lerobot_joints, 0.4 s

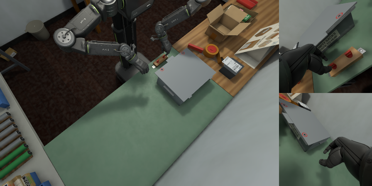R joints 84 86 -108 140 30 -41 59, 411 -245 183, 16 6 -98, 93 34 17, 12, tips 12 22 104, 13 56 105, 5 37 63, -8 34 55, -18 33 50. L joints 92 10 -134 127 32 -81 137, 362 24 81, 0 0 -100, -100 0 0, 11, tips 12 -23 104, 13 -55 106, 5 -37 63, -9 -34 55, -18 -33 50. Torso joints 782. Base. Camera 720 -563 951, -26 23 -94, 67 74 -1
{"right_j1.pos": 83.5, "right_j2.pos": 86.0, "right_j3.pos": -108.1, "right_j4.pos": 139.6, "right_j5.pos": 29.7, "right_j6.pos": -41.4, "right_j7.pos": 59.4, "right_grip.pos": 15, "right_thumb_x.pos": 12.2, "right_thumb_y.pos": 21.9, "right_thumb_z.pos": 104.5, "right_index_x.pos": 12.8, "right_index_y.pos": 56.2, "right_index_z.pos": 105.4, "right_middle_x.pos": 4.9, "right_middle_y.pos": 36.5, "right_middle_z.pos": 62.8, "right_ring_x.pos": -8.3, "right_ring_y.pos": 33.6, "right_ring_z.pos": 55.3, "right_little_x.pos": -17.5, "right_little_y.pos": 33.2, "right_little_z.pos": 49.9, "left_j1.pos": 92.3, "left_j2.pos": 9.7, "left_j3.pos": -133.6, "left_j4.pos": 127.5, "left_j5.pos": 32.3, "left_j6.pos": -80.9, "left_j7.pos": 137.2, "left_grip.pos": 13, "left_thumb_x.pos": 12.1, "left_thumb_y.pos": -22.8, "left_thumb_z.pos": 104.5, "left_index_x.pos": 12.6, "left_index_y.pos": -55.3, "left_index_z.pos": 105.7, "left_middle_x.pos": 4.6, "left_middle_y.pos": -36.9, "left_middle_z.pos": 62.7, "left_ring_x.pos": -8.9, "left_ring_y.pos": -33.8, "left_ring_z.pos": 55.5, "left_little_x.pos": -17.8, "left_little_y.pos": -32.7, "left_little_z.pos": 50.0, "t1.pos": 781.7, "forward.pos": 0.0, "left.pos": 0.0, "turn_left.pos": 0.0}

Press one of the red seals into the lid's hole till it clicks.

{"right_j1.pos": 83.5, "right_j2.pos": 86.1, "right_j3.pos": -108.2, "right_j4.pos": 139.6, "right_j5.pos": 29.7, "right_j6.pos": -41.4, "right_j7.pos": 59.4, "right_grip.pos": 14, "right_thumb_x.pos": 12.6, "right_thumb_y.pos": 22.4, "right_thumb_z.pos": 104.4, "right_index_x.pos": 12.6, "right_index_y.pos": 56.2, "right_index_z.pos": 105.1, "right_middle_x.pos": 4.8, "right_middle_y.pos": 36.4, "right_middle_z.pos": 62.8, "right_ring_x.pos": -8.4, "right_ring_y.pos": 33.1, "right_ring_z.pos": 55.4, "right_little_x.pos": -17.2, "right_little_y.pos": 33.2, "right_little_z.pos": 50.0, "left_j1.pos": 87.3, "left_j2.pos": 8.5, "left_j3.pos": -136.8, "left_j4.pos": 122.5, "left_j5.pos": 27.6, "left_j6.pos": -79.5, "left_j7.pos": 138.5, "left_grip.pos": 13, "left_thumb_x.pos": 12.2, "left_thumb_y.pos": -22.8, "left_thumb_z.pos": 104.4, "left_index_x.pos": 12.6, "left_index_y.pos": -54.8, "left_index_z.pos": 105.3, "left_middle_x.pos": 4.5, "left_middle_y.pos": -37.1, "left_middle_z.pos": 62.8, "left_ring_x.pos": -9.0, "left_ring_y.pos": -33.8, "left_ring_z.pos": 55.6, "left_little_x.pos": -17.0, "left_little_y.pos": -32.7, "left_little_z.pos": 50.1, "t1.pos": 781.8, "forward.pos": 0.0, "left.pos": 0.2, "turn_left.pos": 0.0}
